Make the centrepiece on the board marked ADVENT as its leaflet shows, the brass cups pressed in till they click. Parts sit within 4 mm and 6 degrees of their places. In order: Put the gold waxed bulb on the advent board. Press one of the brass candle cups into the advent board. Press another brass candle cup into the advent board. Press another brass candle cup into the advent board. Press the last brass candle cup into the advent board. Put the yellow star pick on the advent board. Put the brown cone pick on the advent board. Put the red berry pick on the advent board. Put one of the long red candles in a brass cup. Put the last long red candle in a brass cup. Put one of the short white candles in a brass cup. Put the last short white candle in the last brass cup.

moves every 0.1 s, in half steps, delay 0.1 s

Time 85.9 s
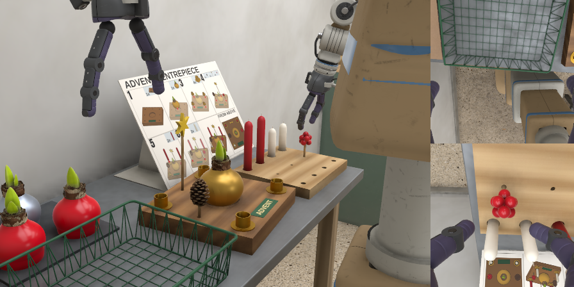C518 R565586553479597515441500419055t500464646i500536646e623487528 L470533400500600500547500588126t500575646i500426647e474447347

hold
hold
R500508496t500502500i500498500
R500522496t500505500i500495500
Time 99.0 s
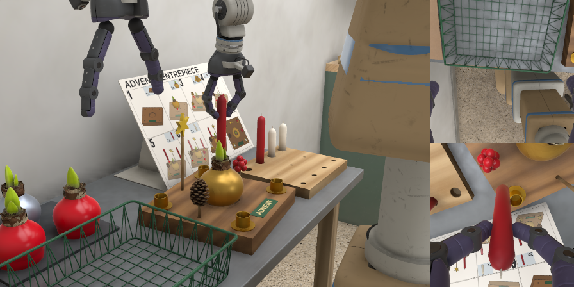C518 R503566504491598515415500447016t500483646i500516646e555476515 L470533400500600500547500588126t500575646i500426647e474446347

R446470407498486500500e439474429
R446478407500486500500
R442488407500484500500
R435504416500482500500
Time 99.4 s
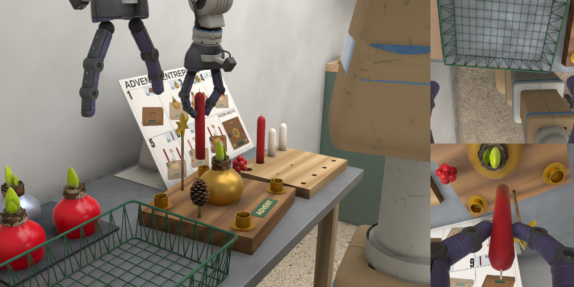C518 R489561482490599514422500438016t500483646i500516646e539470496 L470533399500600500547500588126t500575646i500426647e474446347

R430516426500480502500
R432528440500480502500
R442534459500482502500
R460532477500488502500
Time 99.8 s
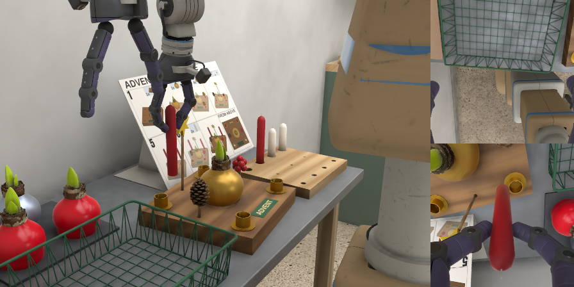C518 R475566469489599512431501428016t500483646i500516646e530477478 L470534399500600500547500588126t500575646i500426647e474446347

R479522490
R494510497
R502502502
hold
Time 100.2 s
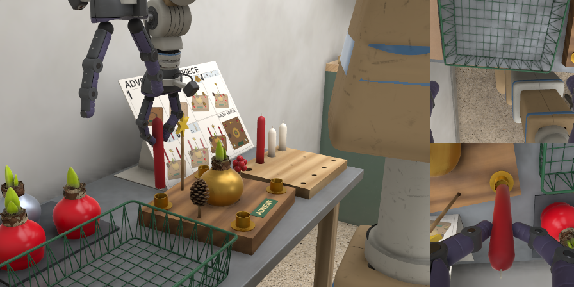C518 R472569467488599511432500426016t500483646i500516646e529480474 L470533399500600500547500588126t500575646i500426647e474446347

hold
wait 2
R506496503
R508496505
hold
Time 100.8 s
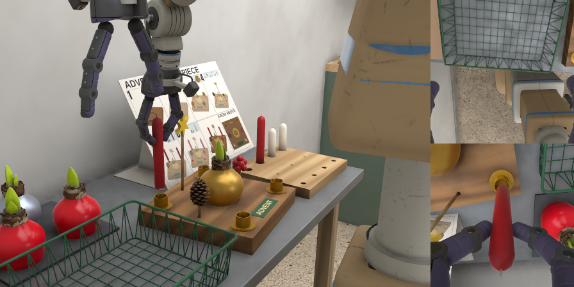C518 R472569468487599512432500426016t500483646i500516646e529480475 L470534399500600500547500588126t500575646i500426647e474446347

hold
hold
R504504500
R506512501
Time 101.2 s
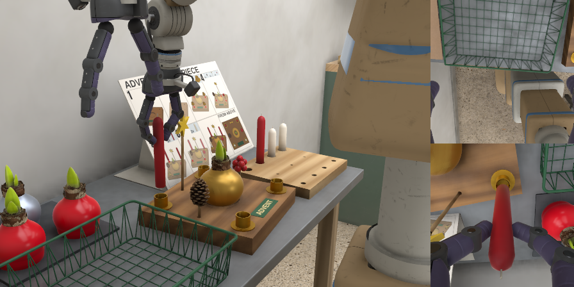C518 R472570468487599511432500426016t500483646i500516646e529480475 L470533399500600500547500588126t500575646i500426647e474446347

R506516501
R506516501
R504518498
R504518500
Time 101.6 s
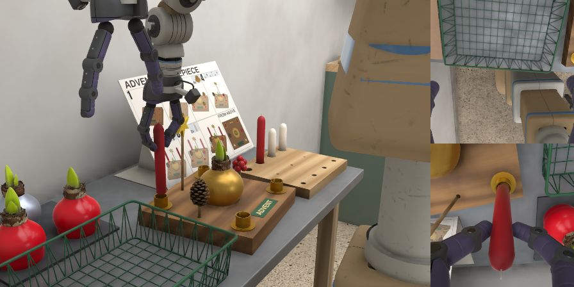C518 R472574468488599511432500426016t500483646i500516646e529483474 L470533399500600500547500588126t500575646i500426647e474446347

R504520500
R504522500
R504518500
R506516501
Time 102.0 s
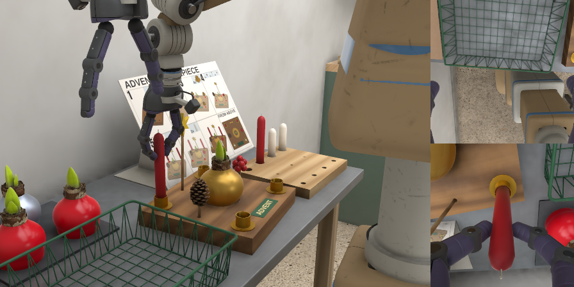C518 R472579468488599511432500426016t500483646i500516646e529487473 L470533399500600500547500588126t500575646i500426647e474446347

hold
R504500500
hold
hold
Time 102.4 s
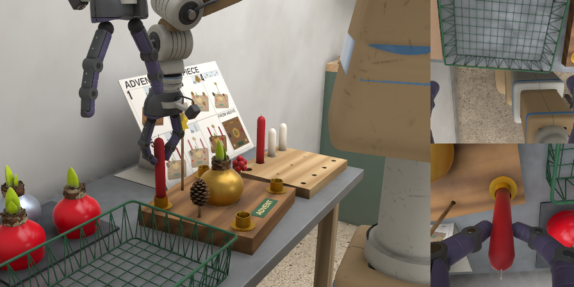C518 R472580468487599512432500426016t500483646i500516646e529488473 L470533399500600500547500588126t500575646i500426647e474446347

R504498500t500510496i500486495
R506500501t500503499i500495499
Rt500499500i500501500
Rt500497500i500503500
R504498500t500495500i500505500
R506494499t500488500i500512500
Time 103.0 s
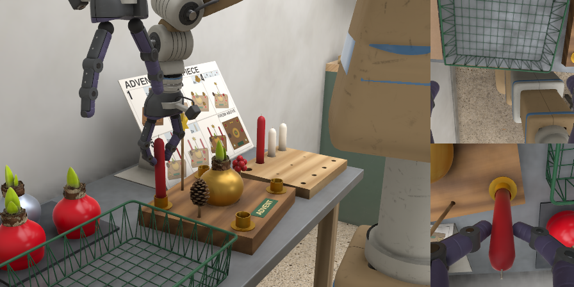C518 R472581468487599512432500426021t500481646i500519646e529488473 L470533399500600500547500588126t500575646i500426647e474446347

R519480494t500491500i500510500
R533464492500498500500
R557450496
R578444507500496500500
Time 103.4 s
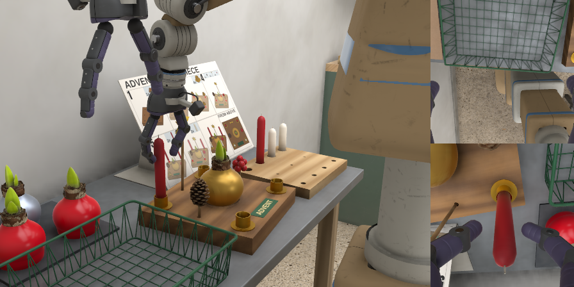C518 R476576467487598512433500426041t500471646i500529646e531482481 L470534399500600500547500588126t500575646i500426647e474446347

R587448532500496500500
R587458554500496498500e549462588
R579472571498496498500e555468583
R573480583e563480583
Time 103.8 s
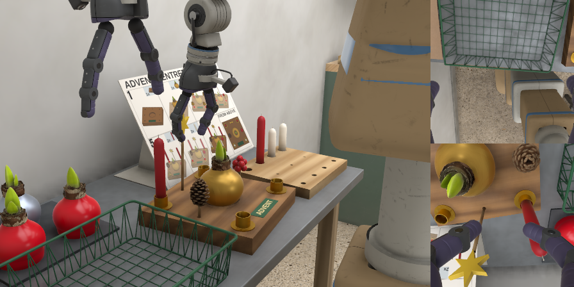C518 R493566474486598511435499424041t500471646i500529646e541473500 L470533399500600500547500588126t500575646i500426647e474446347

R569484586e566488576
R565486590500498498500
R560490591
R558494593500498498500
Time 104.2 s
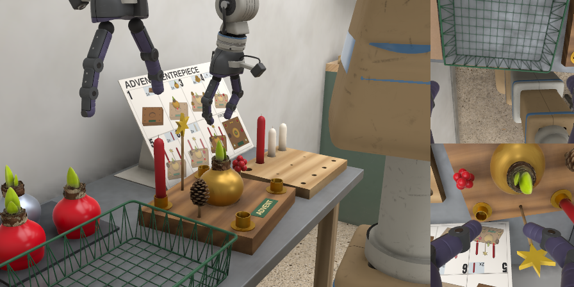C518 R506564493486598511436499423041t500471646i500529646e556471515 L470533400500600500547500588126t500575646i500426647e474446347

R556494593500498498500
R556496595
R552498592500498500500e575500534
R552500594502496500500
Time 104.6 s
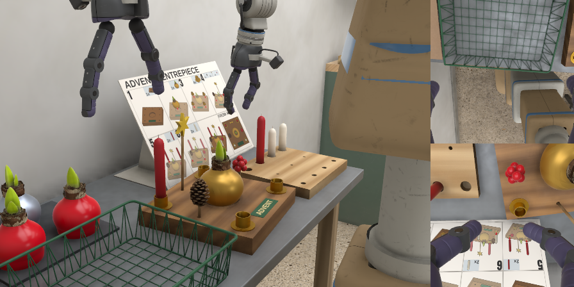C518 R517563513486599510437499422041t500471646i500529646e574472525 L470533400500600500547500588126t500575646i500426647e474446347

R552502594
R550506590502498500500
R545520581500496500500
R539536569
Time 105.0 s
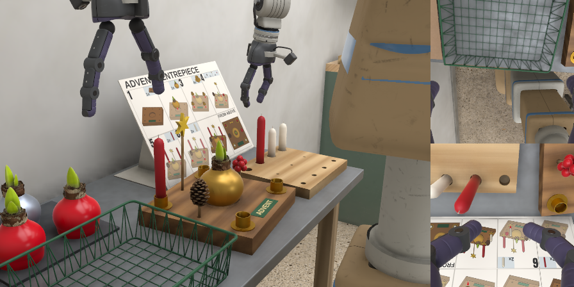C518 R528565533486598510439499420041t500471646i500529646e588475530 L470533400500600500547500588126t500575646i500426647e474446347

R525550545502496498500
R515556524
R505546507
R504530500
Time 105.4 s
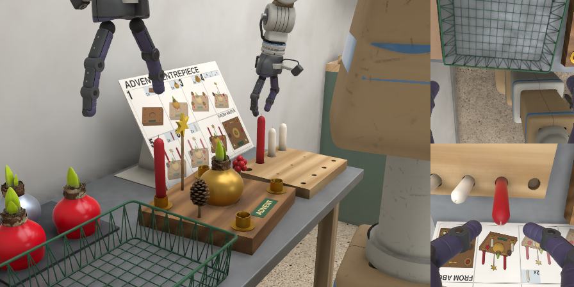C518 R532576542487599509441500419041t500471646i500529646e589480531 L470533400500600500547500588126t500575646i500426647e474446347

R502512496
hold
hold
hold
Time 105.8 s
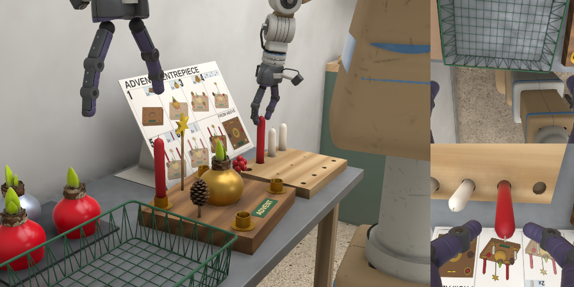C518 R532579542486599510441500419041t500471646i500529646e589481531 L470533400500600500547500588126t500575646i500426647e474446347

hold
hold
R499496494
R497496494
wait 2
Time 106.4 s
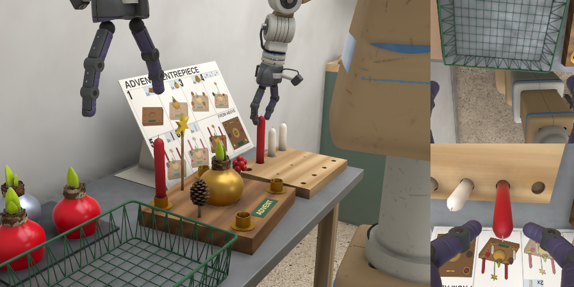C518 R532579541486599510441500419041t500471646i500529646e588481531 L470533400500600500547500588126t500575646i500426647e474446347

hold
R500508496t500504500i500495500
R500520496500500502500
R500528496t500504500i500495500
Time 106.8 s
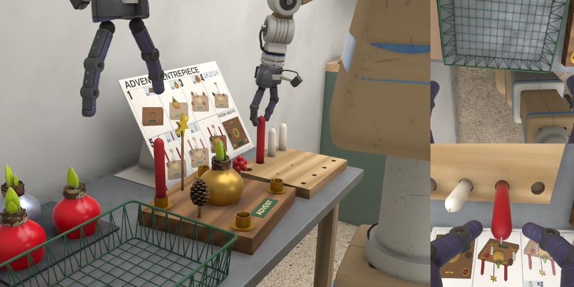C518 R532581541486599510441500419037t500473646i500527646e588482530 L470533400500600500547500588126t500575646i500426647e474446347

R502528498t500504500i500495500
R502524498t500504500i500495500
R500516496t500504500i500495500
R500508496t500504500i500495500
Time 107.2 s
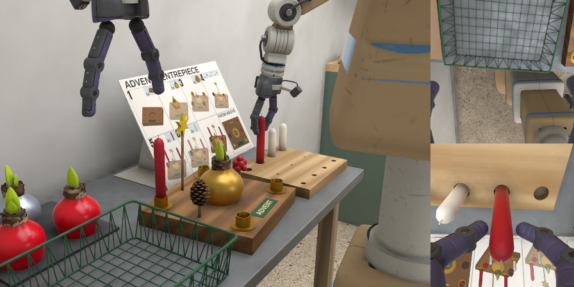C518 R532587541486598510441499419025t500479646i500520646e586486530 L470533400500600500547500588126t500575646i500426647e474446347

Rt500504500i500495500
Rt500504500i500495500
Rt500499500i500499500
Rt500504498i500493497
Rt500509496i500486494
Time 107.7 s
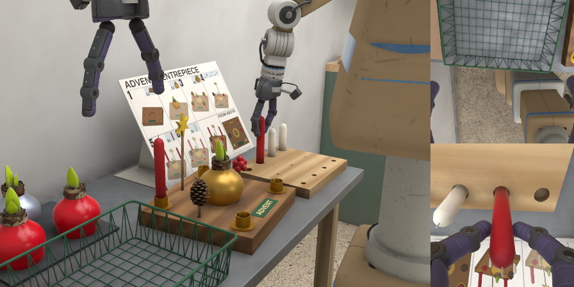C518 R532588541485598510441499419020t500481646i500517647e586486530 L470533400500600500547500588126t500575646i500426647e474446347

Rt500513495i500482492
R502492498
R502472496
R499452494
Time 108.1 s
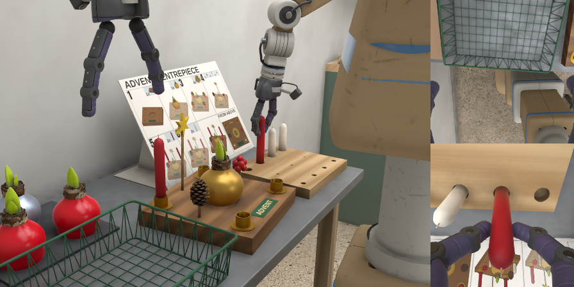C518 R532587541485598510441499419016t500482645i500516646e587485530 L470533400500600500547500588126t500575646i500426647e474446347

R486444484500498500500
R467446470500496498500
R445448450500490498500
R426450438500482500500
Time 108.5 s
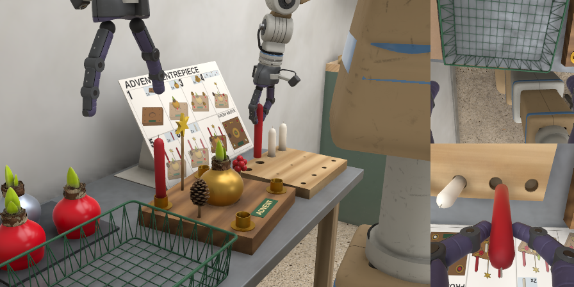C518 R527577537485598509443499418016t500482645i500516646e583480529 L470533400500600500547500588126t500575646i500426647e474446347

R423456433500474500500
R425460433500470500500
R427474436500468500500
R429488436500468500500
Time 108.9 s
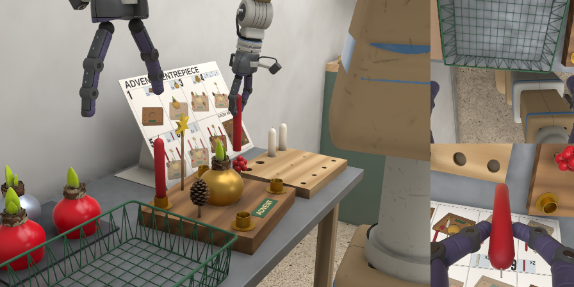C518 R511568524484598507459499409016t500482645i500516646e569477524 L470533400500600500547500588126t500575646i500426647e474446347

R428496438500472500500e424496457
R436498445500480500500
R452502458500488502500
R473506475500494502500
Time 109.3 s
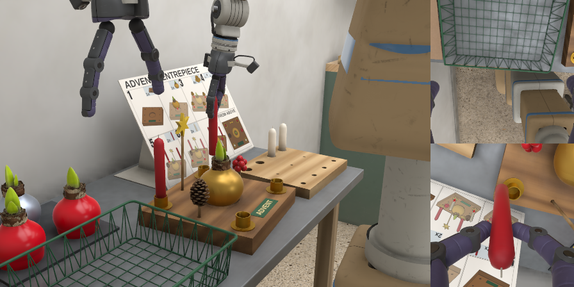C518 R496568512483599503477499403016t500482645i500516646e556477516 L470533400500600500547500588126t500575646i500426647e474446347

R489502489
hold
R504498498
hold
